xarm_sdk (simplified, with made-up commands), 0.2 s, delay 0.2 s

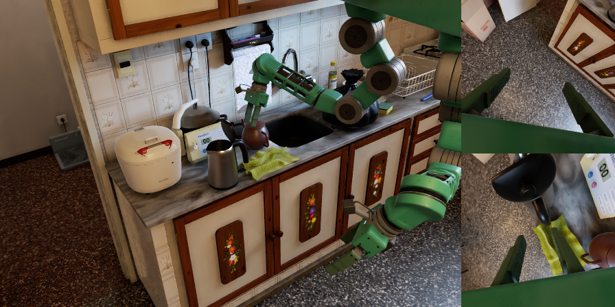R 337 -468 236, 35 18 -92, 23 -97 -10, 47. L 323 338 272, 45 -37 -81, -67 -74 -3, 104. Base. Camera 653 944 930, -14 -86 -50, -98 20 -7
right.set_servo_cartesian([336.9, -467.7, 236.0, -173.7, -22.1, 10.8])
right.set_gripper_position(384)
left.set_servo_cartesian([322.6, 337.7, 271.5, -177.8, -35.8, -43.5])
left.set_gripper_position(850)
base.move(0.0, 0.0, 0.0)

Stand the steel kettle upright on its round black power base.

right.set_servo_cartesian([364.0, -474.0, 198.3, -179.9, -22.9, 20.2])
left.set_servo_cartesian([322.6, 338.0, 271.4, -177.8, -35.8, -43.5])
